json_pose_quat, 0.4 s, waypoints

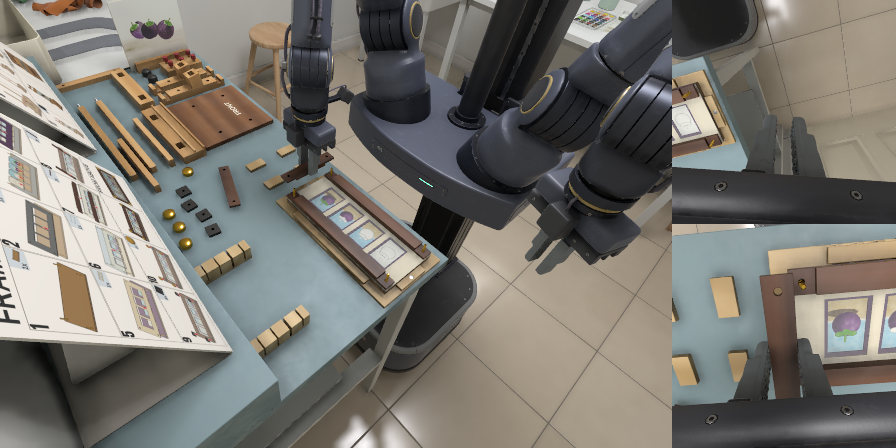R 337 -139 75, 0 0 -100, 0 100 0, 23. L 305 329 215, 1 0 -100, 35 94 0, 13. Base. Camera 742 344 634, -47 -44 -77, -74 67 7
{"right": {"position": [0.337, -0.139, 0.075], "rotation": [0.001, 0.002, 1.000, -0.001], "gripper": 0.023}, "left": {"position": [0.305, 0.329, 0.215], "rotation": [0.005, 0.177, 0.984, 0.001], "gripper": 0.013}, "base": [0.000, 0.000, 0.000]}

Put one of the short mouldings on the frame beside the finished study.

{"right": {"position": [0.337, -0.135, 0.073], "rotation": [0.001, 0.001, 1.000, 0.001], "gripper": 0.013}}
